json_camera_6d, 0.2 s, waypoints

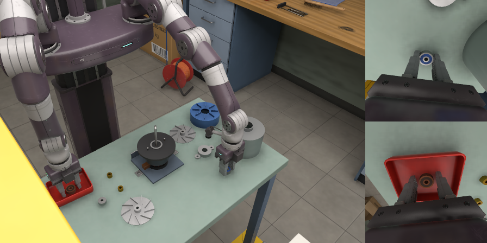R -373 221 1058, -1 75 66, 77 -42 49, 44. L 158 167 1134, -2 75 66, 77 -41 49, 31. Base. Camera 886, 2 -75 -66
{"right": {"position": [-0.373, 0.221, 1.058], "rotation": [-0.640, -0.516, 0.569, 0.768, -0.418, 0.485], "gripper": 0.044}, "left": {"position": [0.158, 0.167, 1.134], "rotation": [-0.642, -0.513, 0.570, 0.766, -0.414, 0.491], "gripper": 0.031}, "base": [0.000, 0.000, 0.000]}

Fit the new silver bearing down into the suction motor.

{"right": {"position": [-0.373, 0.221, 1.058], "rotation": [-0.640, -0.515, 0.570, 0.768, -0.419, 0.484], "gripper": 0.044}, "left": {"position": [0.157, 0.167, 1.134], "rotation": [-0.642, -0.514, 0.569, 0.766, -0.415, 0.491], "gripper": 0.021}, "base": [0.000, 0.000, 0.000]}
